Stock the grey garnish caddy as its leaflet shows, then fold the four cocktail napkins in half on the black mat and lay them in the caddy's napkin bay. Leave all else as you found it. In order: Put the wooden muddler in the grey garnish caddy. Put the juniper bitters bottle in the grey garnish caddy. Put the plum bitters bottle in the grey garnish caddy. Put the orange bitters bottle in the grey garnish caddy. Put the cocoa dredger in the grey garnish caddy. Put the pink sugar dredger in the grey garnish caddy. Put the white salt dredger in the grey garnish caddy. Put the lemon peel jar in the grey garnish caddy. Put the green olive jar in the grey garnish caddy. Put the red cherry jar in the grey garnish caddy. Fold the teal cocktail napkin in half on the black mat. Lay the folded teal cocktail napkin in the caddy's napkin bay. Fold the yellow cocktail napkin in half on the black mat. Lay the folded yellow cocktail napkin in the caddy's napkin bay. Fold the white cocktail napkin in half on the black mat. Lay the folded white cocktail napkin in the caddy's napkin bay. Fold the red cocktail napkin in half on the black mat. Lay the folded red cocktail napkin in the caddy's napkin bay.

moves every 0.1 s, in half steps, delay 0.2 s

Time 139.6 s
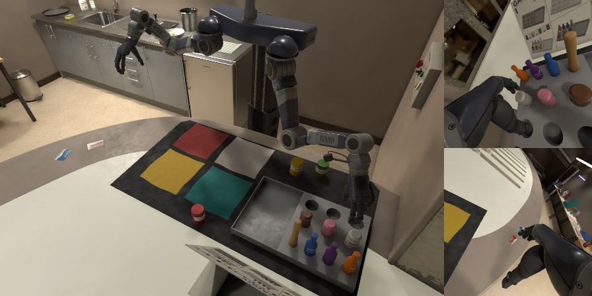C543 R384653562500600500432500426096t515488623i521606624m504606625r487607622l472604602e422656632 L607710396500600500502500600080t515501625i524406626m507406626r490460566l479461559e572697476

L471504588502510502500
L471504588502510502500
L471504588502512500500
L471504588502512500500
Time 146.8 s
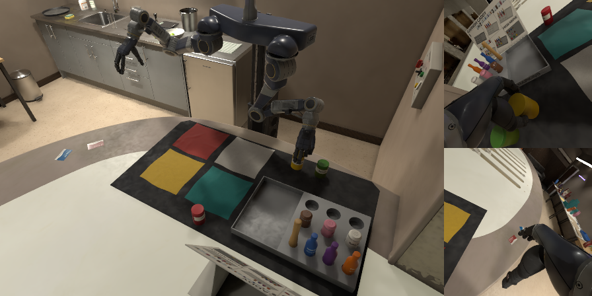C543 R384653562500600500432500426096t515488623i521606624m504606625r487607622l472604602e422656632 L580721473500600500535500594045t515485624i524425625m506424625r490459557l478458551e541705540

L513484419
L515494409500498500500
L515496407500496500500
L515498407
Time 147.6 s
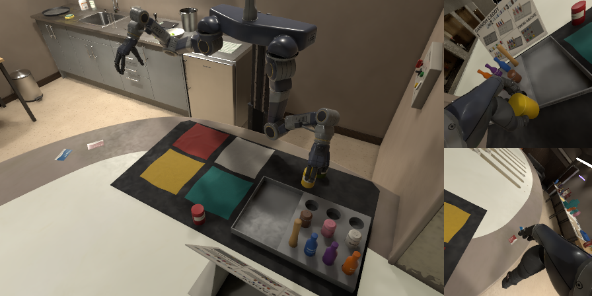C543 R384653562500600500432500426096t515488623i521606624m504606625r487607622l472604602e422656632 L585715435500600501532499595045t516485624i524425625m506425625r490458556l478458551e560710505

L509508441
L508522459
L506532477
L503534493
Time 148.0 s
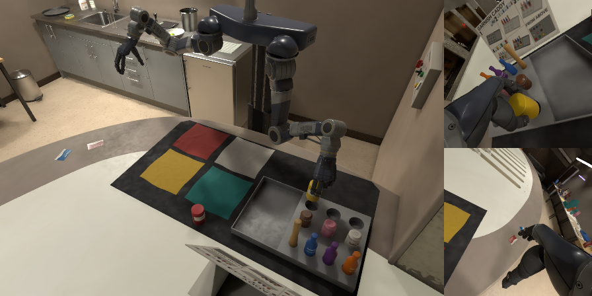C543 R384653562500600500432500426096t515488623i521606624m504606625r487607622l472604602e422656632 L587718422500600501530499595045t516485624i524425625m506425625r490458556l478458551e563708497

L502526500
L502512502
hold
hold
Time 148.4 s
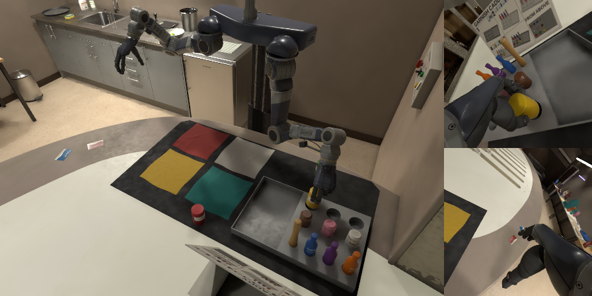C543 R384653562500600500432500426096t515488623i521606624m504606625r487607622l472604602e422656632 L588723420500600501530499595045t516485624i524425625m506425625r490458556l478458551e562708499

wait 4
L500498502
hold
L502498502
hold
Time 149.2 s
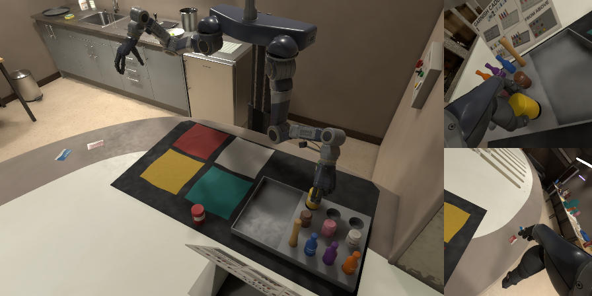C543 R384653562500600500432500426096t515488623i521606624m504606625r487607622l472604602e422656632 L587723420500600500530500595045t516485624i524425625m506425625r490458556l478458551e562709499

hold
L502500502
L500502500
L500506500
L502508502
L502510502
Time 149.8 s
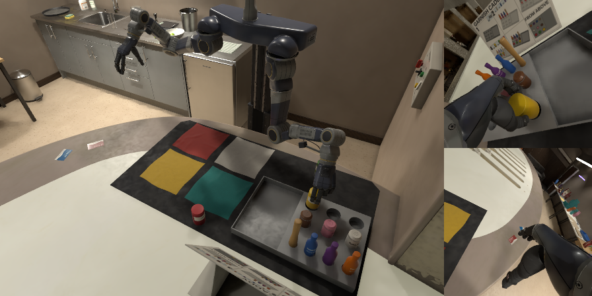C543 R384653562500600500432500426096t515488623i521606624m504606625r487607622l472604602e422656632 L587724420500600500530500595045t516485624i524425625m506425625r490458556l478458551e561709500

L502510500
L502508500
L502508502
L502510502
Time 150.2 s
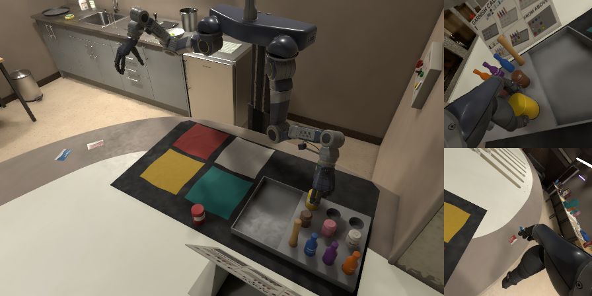C543 R384653562500600500432500426096t515488623i521606624m504606625r487607622l472604602e422656632 L587727420500600500530500595045t516485624i524425625m506425625r490458556l478458551e561709501

L502510502
L502510502t501479496r500499499
L502510500
L502510500
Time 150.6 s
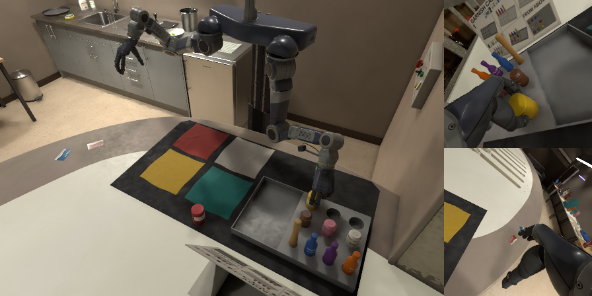C543 R384653562500600500432500426096t515488623i521606624m504606625r487607622l472604602e422656632 L587729420500600500530500595045t516485624i524425625m506425625r490458556l478458551e561709502

L502508500
L502508502
L502510502
L502510502
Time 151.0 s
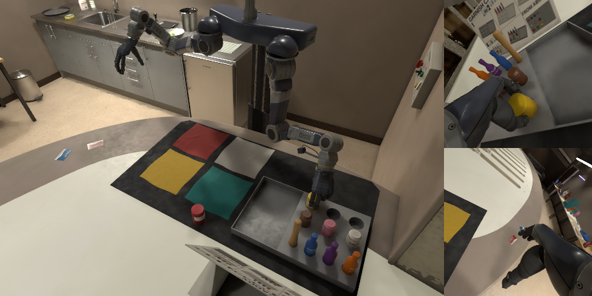C543 R384653562500600500432500426096t515488623i521606624m504606625r487607622l472604602e422656632 L587731420500600500530500595045t516485624i524425625m506425625r490457556l478458551e560709503

L502508502
L502508502
L502498500
hold
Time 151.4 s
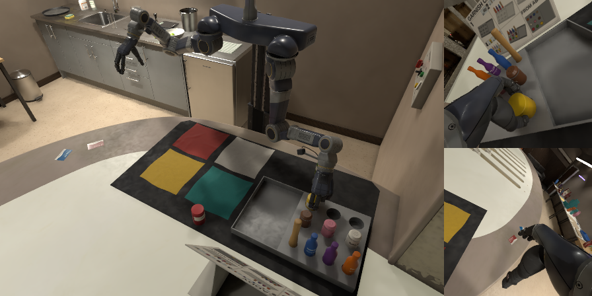C543 R384653562500600500432500426096t515488623i521606624m504606625r487607622l472604602e422656632 L587733420500600500530500595045t515485624i524425625m506425625r490457556l478458551e560710504

hold
hold
hold
hold
